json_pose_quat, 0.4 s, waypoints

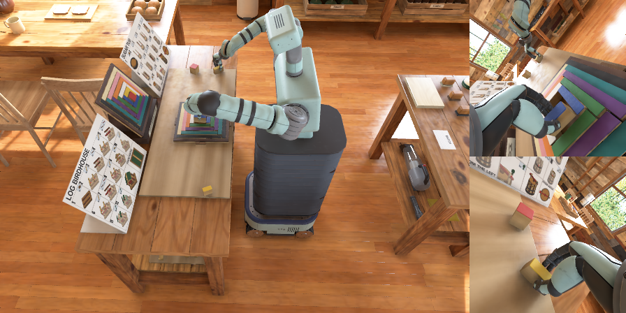R 401 -489 847, 0 0 -100, 58 -81 0, 27, tips 13 19 104, 17 59 106, 4 59 105. L 465 -58 887, 7 -2 -100, 0 100 -2, 14, tips 13 -25 104, 18 -52 105, 4 -52 105. Base. Camera 256 1052 2048, 2 -60 -80, -100 -3 -1
{"right": {"position": [0.401, -0.489, 0.847], "rotation": [0.003, -0.952, -0.306, 0.000], "gripper": 0.027, "thumb": [0.013, 0.019, 0.104], "index": [0.017, 0.059, 0.106], "middle": [0.004, 0.059, 0.105]}, "left": {"position": [0.465, -0.058, 0.887], "rotation": [0.036, -0.002, 0.999, -0.009], "gripper": 0.014, "thumb": [0.013, -0.025, 0.104], "index": [0.018, -0.052, 0.105], "middle": [0.004, -0.052, 0.105]}, "base": [0.000, 0.000, 0.000]}

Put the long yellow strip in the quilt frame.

{"right": {"position": [0.400, -0.489, 0.847], "rotation": [0.002, -0.952, -0.306, -0.001], "gripper": 0.014, "thumb": [0.013, 0.024, 0.104], "index": [0.017, 0.050, 0.106], "middle": [0.004, 0.052, 0.105]}, "left": {"position": [0.467, -0.056, 0.882], "rotation": [-0.002, 0.001, 1.000, -0.007], "gripper": 0.000, "thumb": [0.015, -0.041, 0.098], "index": [0.017, -0.041, 0.101], "middle": [0.004, -0.046, 0.102]}}
